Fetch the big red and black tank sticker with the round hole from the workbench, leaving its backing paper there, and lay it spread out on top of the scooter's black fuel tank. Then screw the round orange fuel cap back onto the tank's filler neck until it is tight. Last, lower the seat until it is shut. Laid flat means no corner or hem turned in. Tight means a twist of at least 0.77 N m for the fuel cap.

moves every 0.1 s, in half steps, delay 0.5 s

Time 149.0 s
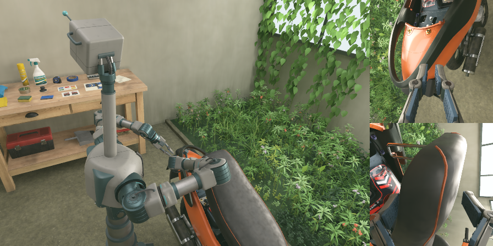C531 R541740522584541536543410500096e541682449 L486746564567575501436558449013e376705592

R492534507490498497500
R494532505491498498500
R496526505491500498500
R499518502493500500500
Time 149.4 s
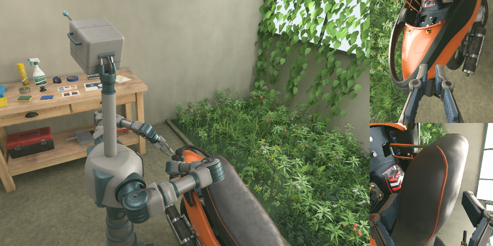C531 R537755528584541535540409510096e537690458 L486746564567575501436558449013e376705592

R498512499493500500500
R498510499
R498512499493498500500
R500510500
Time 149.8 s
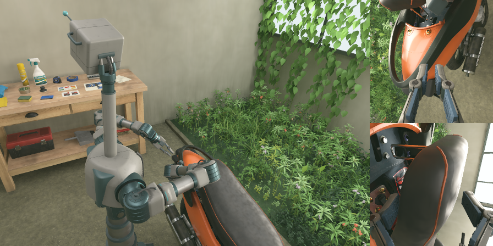C531 R535763531585540533538408514096e533696463 L486746564567574501436558449013e376705592

R501508498494500501500
R501502498496500499500
R501498496
hold
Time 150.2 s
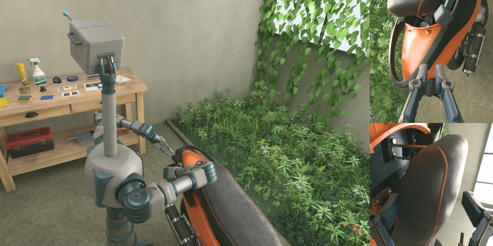C531 R535768532586540533537408516096e532699465 L486746564567574501436558449013e376705592

hold
hold
R500488493
R496488492
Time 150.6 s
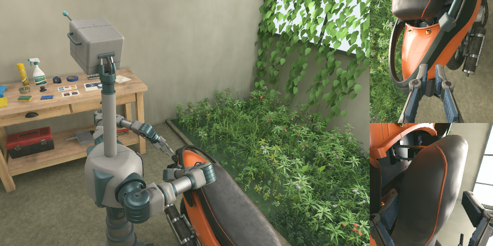C531 R534772533586539533535408518096e530702467 L486746564567574501436558449013e376705592

R490488490
R484486488
R478482486
R470478483
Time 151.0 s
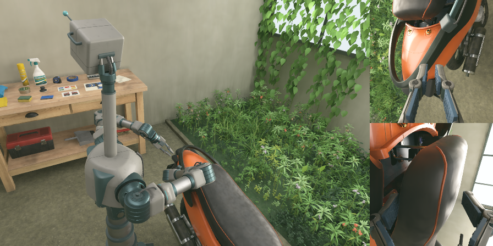C531 R534772533586539533535408518096e530702467 L486746564567574500436558449013e376705592

R465470479
R463466475495502504500e494478508
R470458460497502515500e504440498
R480448443498504523500e513410482
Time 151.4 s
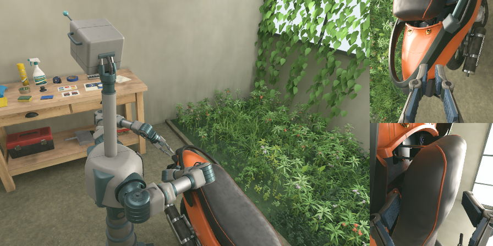C531 R532771532586539533535408517095e530702467 L486746564567574500436558449013e376705592

R486440428499504529500e529412454
R488436419499506532500
R489434414499506534500
R490432416499506534500
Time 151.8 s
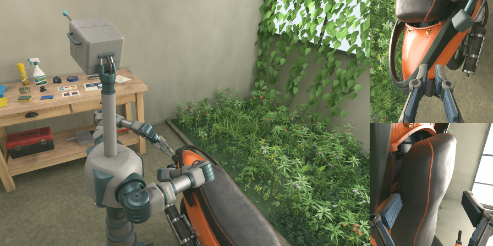C531 R524766527585541532537409519096e530695467 L486746563567574501436558449013e376705592

R489436420499506534500
R490440426499506532500
R493454442498506523500
R495470464499504514500
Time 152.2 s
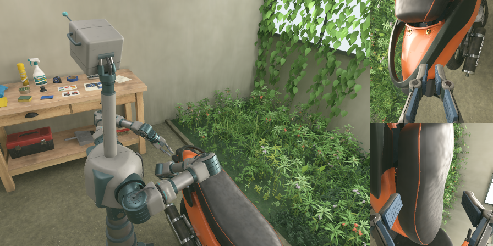C531 R521753512575558530556419518096e538679453 L486746564567574500436558449013e376705592

R497486483500502507500
hold
hold
hold
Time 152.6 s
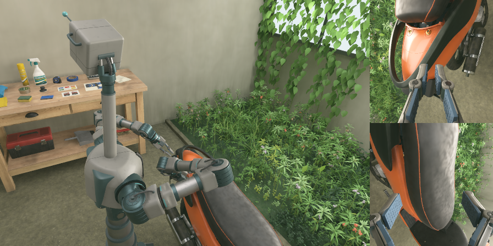C531 R519740496561574528573434516096e545672432 L486746563567574500436558449013e376705592

hold
hold
hold
hold
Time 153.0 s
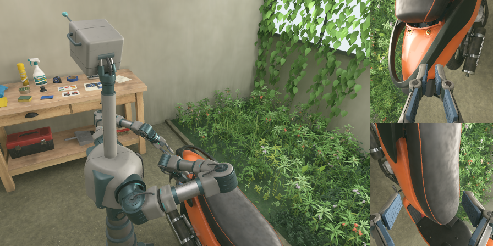C531 R518738493558577527576437516096e545671429 L486746564567574501436558449013e376705592

hold
hold
hold
hold
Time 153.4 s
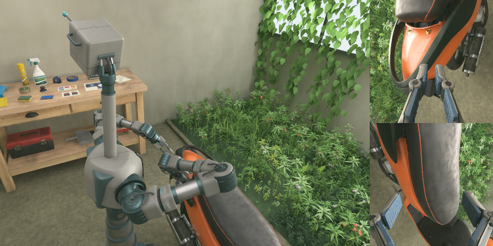C531 R518738493558577527576437516096e545671429 L486746564567574501436558449013e376705592

hold
hold
hold
hold
hold
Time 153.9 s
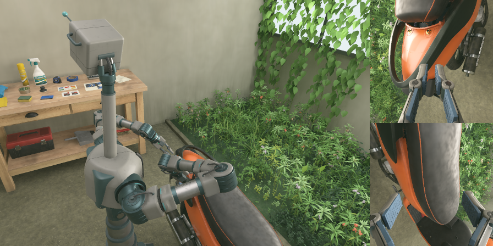C531 R518738493558577527576437516096e545671429 L486746564567574501436558449013e376705592

hold
hold
hold
hold
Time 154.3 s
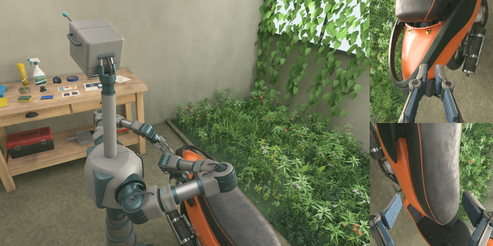C531 R518738493558577527576437516096e545671429 L486746564567574501436558449013e376705592

done
